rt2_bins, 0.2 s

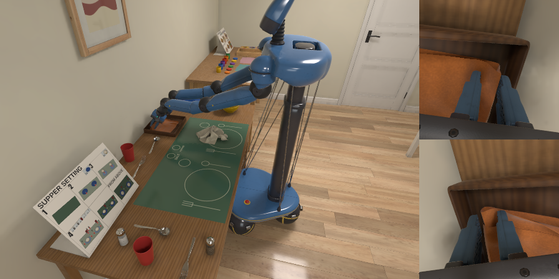R 814 -66 796, 52 0 -86, -86 0 -52, 24. L 815 72 798, 52 1 -86, 86 1 52, 24. Base. Camera 21 1452 1719, 22 -80 -56, -97 -26 -1

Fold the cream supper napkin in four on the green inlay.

0 132 128 130 128 126 128 190 131 128 130 128 125 128 189 128 128 128
